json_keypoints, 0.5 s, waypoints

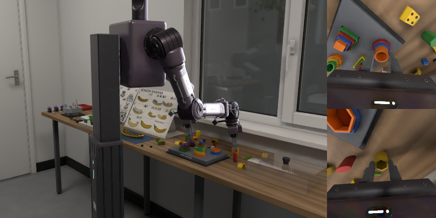R 556 -64 46, 14 -10 -99, 60 80 0, 31. L 394 119 72, 14 -10 -99, 63 77 1, 33. Base. Camera -483 -1344 556, 43 88 -19, 90 -44 1
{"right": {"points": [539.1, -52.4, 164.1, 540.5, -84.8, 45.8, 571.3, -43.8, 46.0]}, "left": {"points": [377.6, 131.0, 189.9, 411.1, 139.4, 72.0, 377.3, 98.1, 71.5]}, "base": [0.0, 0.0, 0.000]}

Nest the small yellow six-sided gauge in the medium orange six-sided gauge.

{"right": {"points": [538.6, -52.9, 163.5, 549.8, -72.5, 45.2, 561.8, -56.5, 45.4]}, "left": {"points": [377.3, 130.2, 179.4, 414.6, 142.6, 61.4, 372.9, 92.4, 61.0]}, "base": [0.0, 0.1, 0.000]}
